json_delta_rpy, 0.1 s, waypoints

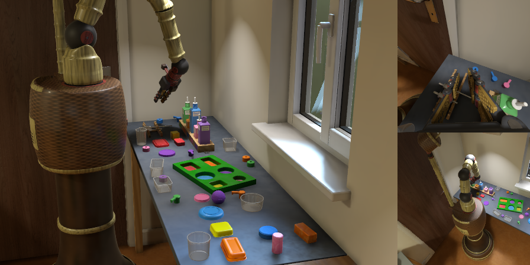R 449 329 946, -19 68 -71, 95 32 6, 23. Camera -248 -2188 1633, 32 89 -32, 94 -34 0

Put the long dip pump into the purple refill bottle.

{"arm": {"position": {"x": -66.6, "y": -7.9, "z": -30.0}, "rotation": {"roll": -29.3, "pitch": -10.6, "yaw": 40.5}}}
